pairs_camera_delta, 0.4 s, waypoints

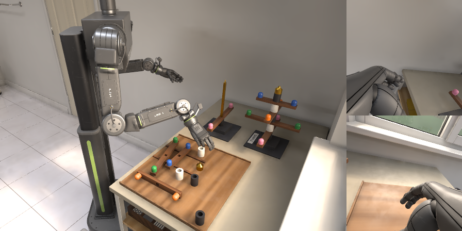R 151 126 1080, 35 71 61, 44 45 -78, 51, tips 13 8 105, 20 71 106, 5 71 106, -8 34 55, -18 33 49. L 25 -218 1499, 65 72 -25, -59 26 -77, 81, tips 13 10 103, 18 -89 104, 3 -90 105, -11 -90 102, -24 -88 86. Base. Camera 742, -1 -87 -49

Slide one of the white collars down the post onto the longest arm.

R: position x=-140 y=+76 z=-86 rotation rx=+0.5 ry=+20.9 rz=+7.3 thumb thumb_x=+0 thumb_y=+0 thumb_z=+0 index index_x=+0 index_y=+0 index_z=+0 middle middle_x=+0 middle_y=-1 middle_z=+0 ring ring_x=+0 ring_y=+0 ring_z=-1 little little_x=+0 little_y=+0 little_z=+0 | L: position x=-1 y=+0 z=+0 | base forward=+0 left=+0 turn_left=+0.0
